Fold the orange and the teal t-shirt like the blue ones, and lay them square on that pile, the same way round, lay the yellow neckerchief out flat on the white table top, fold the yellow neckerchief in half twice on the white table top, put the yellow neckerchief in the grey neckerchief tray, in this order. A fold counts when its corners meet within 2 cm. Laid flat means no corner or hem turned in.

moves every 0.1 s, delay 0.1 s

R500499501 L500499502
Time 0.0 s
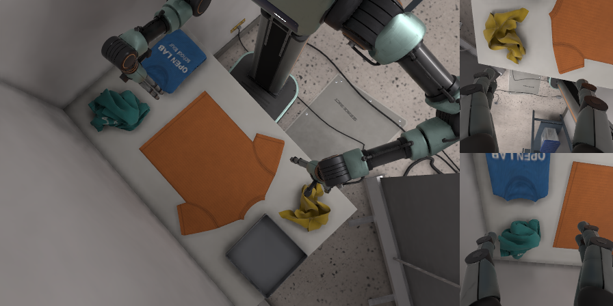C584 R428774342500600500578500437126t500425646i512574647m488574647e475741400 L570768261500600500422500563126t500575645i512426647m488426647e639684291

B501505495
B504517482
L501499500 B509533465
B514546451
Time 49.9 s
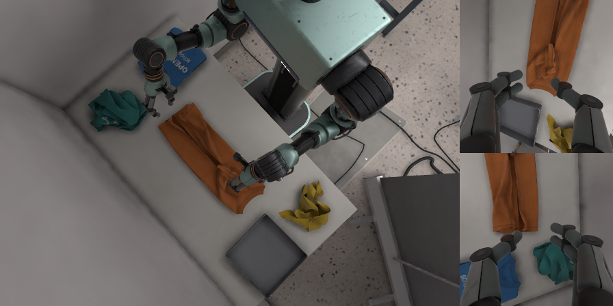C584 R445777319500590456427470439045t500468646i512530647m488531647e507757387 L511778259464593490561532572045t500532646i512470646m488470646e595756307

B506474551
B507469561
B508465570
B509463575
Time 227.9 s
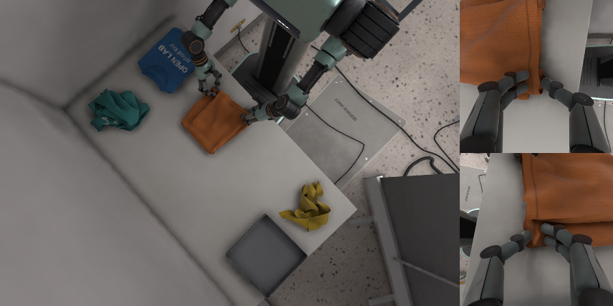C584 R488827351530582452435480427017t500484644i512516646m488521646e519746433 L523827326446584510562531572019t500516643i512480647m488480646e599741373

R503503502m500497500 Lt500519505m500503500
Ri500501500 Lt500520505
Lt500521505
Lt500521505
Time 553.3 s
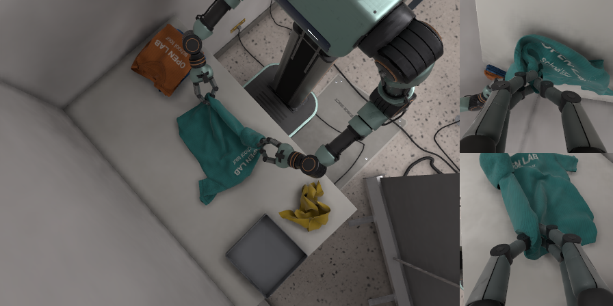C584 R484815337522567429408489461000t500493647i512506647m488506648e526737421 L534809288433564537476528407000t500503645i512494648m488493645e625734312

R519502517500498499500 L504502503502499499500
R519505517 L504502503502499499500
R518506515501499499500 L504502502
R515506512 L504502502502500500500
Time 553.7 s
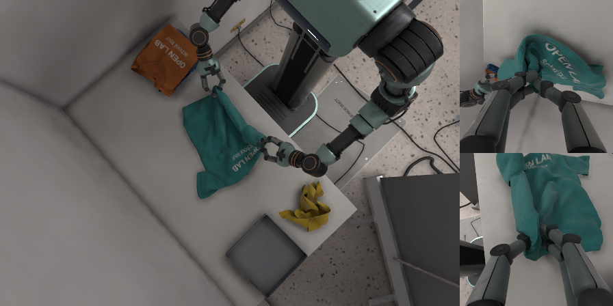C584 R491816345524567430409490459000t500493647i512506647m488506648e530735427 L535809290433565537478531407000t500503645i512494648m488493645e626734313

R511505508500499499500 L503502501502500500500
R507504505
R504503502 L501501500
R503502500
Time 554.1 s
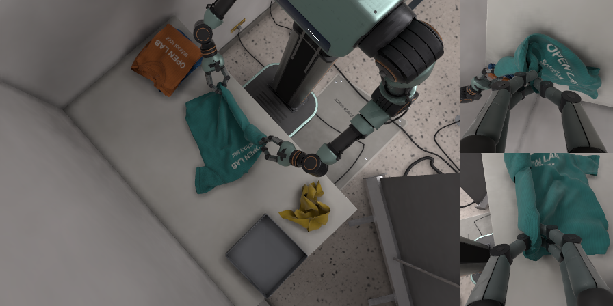C584 R495818348526567430409491458000t500493647i512506647m488506648e532734429 L535809290433564538478532408000t500503645i512494648m488493645e626734313

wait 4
Rt500528482i500479488m500479488 Lt500478485i500522488m500515493
Rt500511491i500494494m500494494 Lt500494494i500507494m500503497
Rt500491498i500511499m500511499 Lt500514500i500490498m500489501
Rt500483499i500516499m500517499 Lt500521501i500484499m500484502
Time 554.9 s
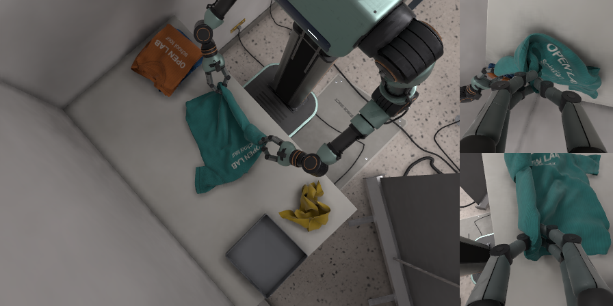C584 R495818348526567430409491459000t500493646i512506647m488506647e532734429 L535809290433564538478532408000t500503644i512493647m488493645e626734313

Rt500481501i500518501m500518501 Lt500523502i500482500m500482502
Rt500487501i500512501 Lt500514501i500488501m500489501
Rt500496500i500505500m500505500 Lt500504501i500495501m500496501
Lt500499500
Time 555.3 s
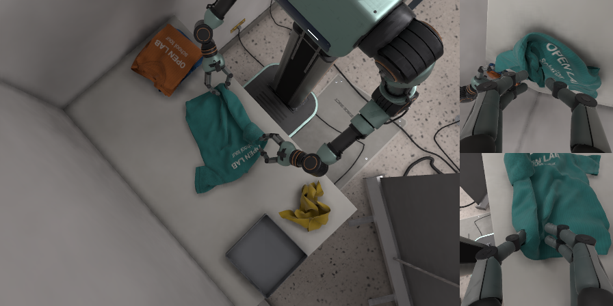C584 R495818348526567430409491459030t500475645i512523647m488523647e532734429 L535809290433564538478532408031t500525645i512477646m488477646e626734313

Ri500499500m500499500
Rt500501500 Li500501500m500501500
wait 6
R501500501 L503502499
R500498502 L505500498
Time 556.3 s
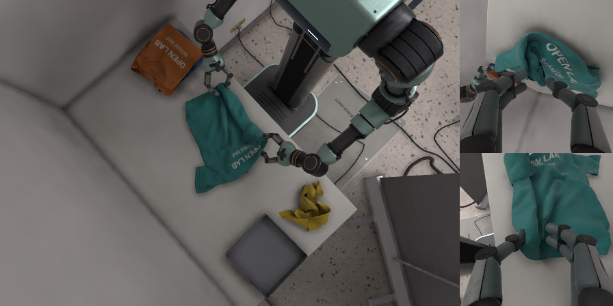C584 R495818348526567430409491459030t500476645i512523647m488523647e532734429 L535809290433564538478532408030t500524645i512477647m488477647e626734313

R499495506 L509497496
R498491510 L514493494
R496486515 L518488492
R495481519 L519483489500499499500
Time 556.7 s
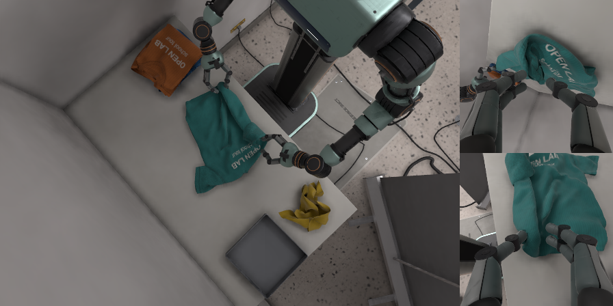C584 R494816351526567430409492459030t500476645i512523647m488523647e532733432 L538807289434564538478532408030t500524645i512477647m488477647e630732311

R496482516501501500500 L514483490502496497500
R498488508503502501500 L505488494504491494500
R500493502504503501500 L497493496505487491500
R501494500505503501500 L493495496505485489500
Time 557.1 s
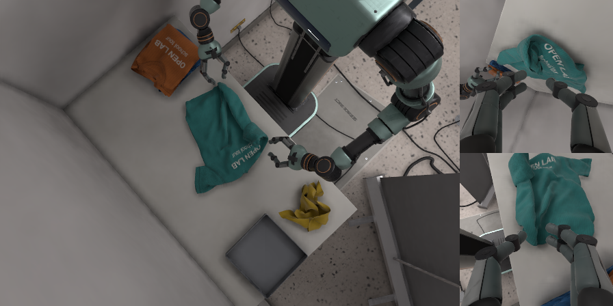C584 R492809357524568431409492460030t500476645i512523647m488523647e530729441 L543800286434566536485535408030t500524645i512477647m488477647e638728308

R501496499504502501500 L494497497504488491500
hold
R502501499500501500500
L501502499
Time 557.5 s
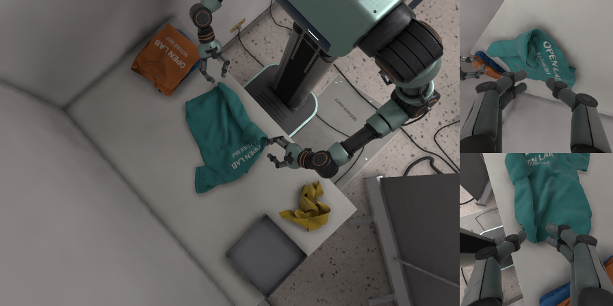C584 R491807358521572434408493462030t500476645i512523647m488523647e532728442 L541798284437572529505540409030t500524645i512477647m488477647e638728310

hold
R501499499501500500500 L498501498502497498500
R501497499503501501500 L493498497504492494500
R501496499504502501500 L487496495505487491500
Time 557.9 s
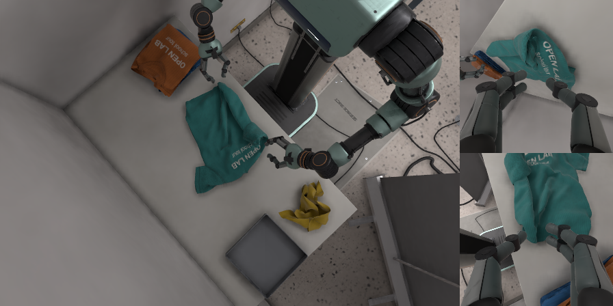C584 R491807358521572434407493463030t500476645i512523647m488523647e533728442 L541798284438573529506541409030t500524645i512477647m488477647e637728310

R502496499504503501500 L485495493505485489500
R502496499504504501500 L484496492505485489500
R502496499505504501500 L484497492505486489500
R501497498505503501500 L483497493506486489500
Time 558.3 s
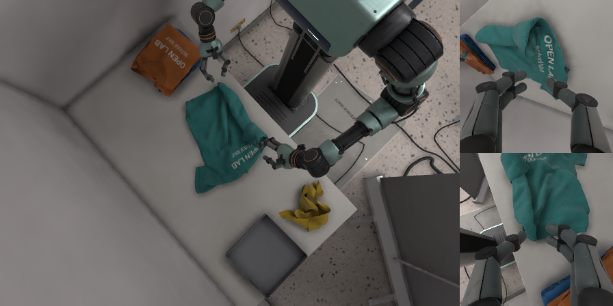C584 R491805358517576437406493466030t500476645i512523647m488523647e535727442 L535796282443579522530545416030t500524645i512477647m488477647e631732313

R501498498505503501500 L483498493506486489500
R501499499504503501500 L484499494505486490500
R502499500504503501500 L485500494505485489500
R502500499504503501500 L486501495505485489500
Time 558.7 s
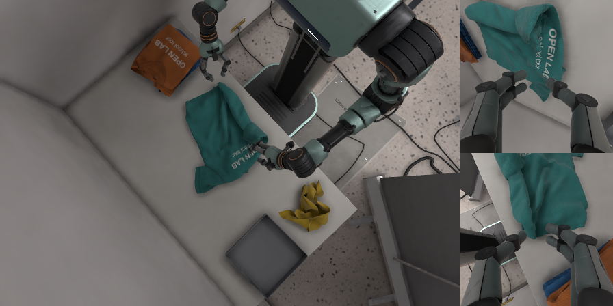C584 R491804358513580442405494471030t500476645i512523647m488523647e538727441 L527795279452586518552545428030t500524645i512477647m488477647e619736315

R502501499505503501500 L486502495505486489500
R501501499505503501500 L486503495505486490500
R501501499504503502500 L485505495506486490500
R501502500504503502500 L485507496506486489500
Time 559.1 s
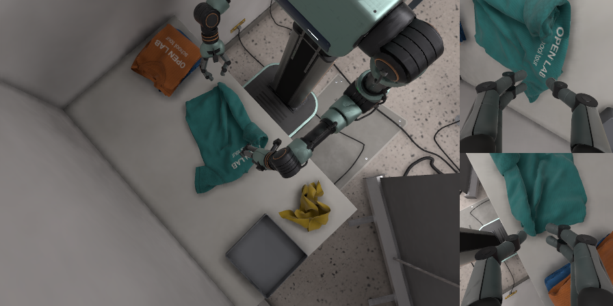C584 R491804359510584447403495475030t500476645i512523647m488523647e541727439 L521795277462591516573540444030t500524645i512477647m488477647e606739317

R502503500505504501500 L485508496505486489500
R502503499505503501500 L485509497505486489500
R502503499504503501500 L485510497505486490500
R502503499504503501500 L485511497505486490500
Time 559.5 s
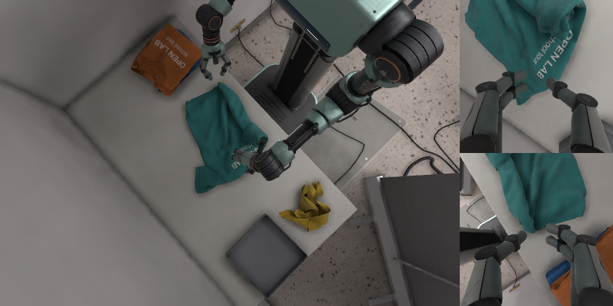C584 R490805359506587452402495479030t500476645i512523647m488523647e544727436 L515798276474595517588531464030t500524645i512477647m488477647e592740315

R502504500504503501500 L485513497505485489500
R501505499505503501500 L484514497505485489500
R501506499505503501500 L484515497505486489500
R501505499504503501500 L486514497504487491500
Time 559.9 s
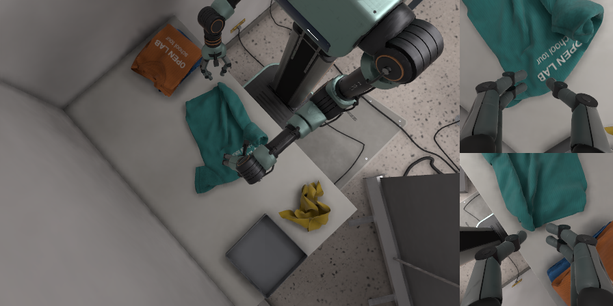C584 R490806360503590457402495483030t500476645i512523647m488523647e547728433 L508803275485597520597518485030t500524645i512477647m488477647e580738311

R502505500503503501500 L488513498504489492500
R502504499502502501500 L492510499503492494500
R503503499502501501500 L496506499502495496500
L499504499
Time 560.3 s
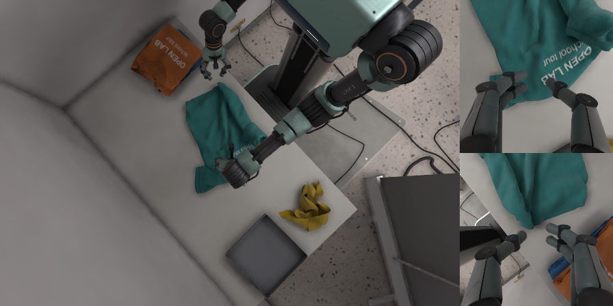C584 R490808360500592461401494487030t500476645i512523647m488523647e549728430 L503808274493597523600507502030t500524645i512477647m488477647e570735305

L501502499500499500500
hold
hold
hold
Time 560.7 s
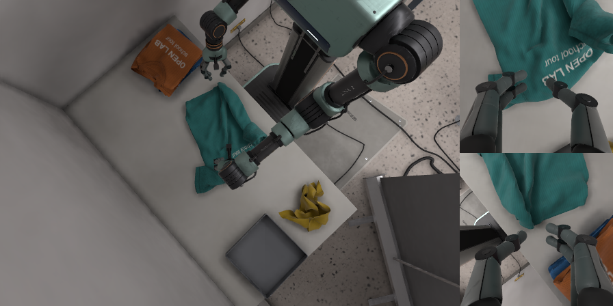C584 R490808360500593462401494487030t500476645i512523647m488523647e550728429 L502808274494597524600505504030t500524645i512477647m488477647e569735305

B504500500
B514500501
R501501499 B530499501
B544499501
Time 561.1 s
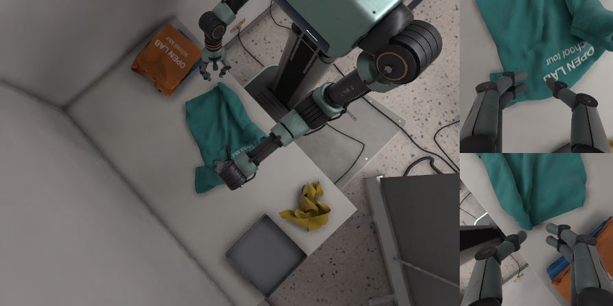C584 R488808358499592462401494487030t500476645i512523647m488523647e548728427 L501808272494597523600506504030t500524645i512477647m488477647e568735303

B554499501
B559499501
B558498502
B549498502
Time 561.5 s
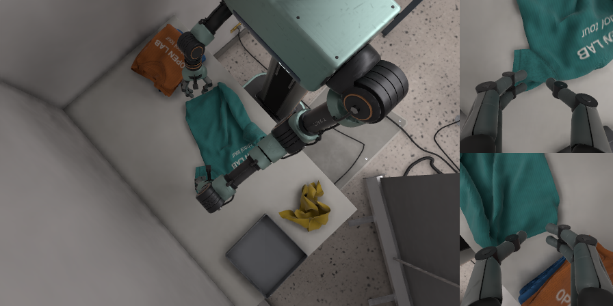C584 R469809341500593463401495486030t500476645i512523647m488523647e531728416 L482810254494597525600505505030t500524645i512477647m488477647e552735291

L506496509 B537499501
B523500500
hold
hold
